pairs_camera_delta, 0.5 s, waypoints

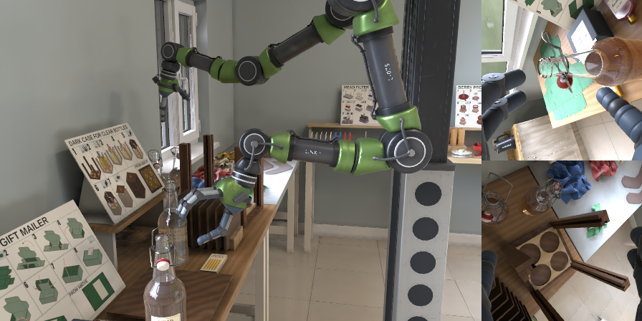R -270 -216 1855, 11 67 74, 56 -66 51, 126, tips 0 -75 146, 12 74 147, -12 74 147. L -107 147 1033, -77 59 -27, 45 79 42, 70, tips 0 44 145, 12 -43 146, -12 -43 146. Base. Camera 1414, -1 -98 -21

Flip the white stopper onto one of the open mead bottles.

R: position x=+0 y=+0 z=+0 thumb thumb_x=+0 thumb_y=+0 thumb_z=+0 index index_x=+0 index_y=+0 index_z=+0 middle middle_x=+0 middle_y=+0 middle_z=+0 | L: position x=-24 y=+36 z=-45 rotation rx=-1.0 ry=+1.4 rz=+0.3 grip=+1 thumb thumb_x=+0 thumb_y=+0 thumb_z=+0 index index_x=+0 index_y=+0 index_z=+0 middle middle_x=+0 middle_y=+0 middle_z=+0
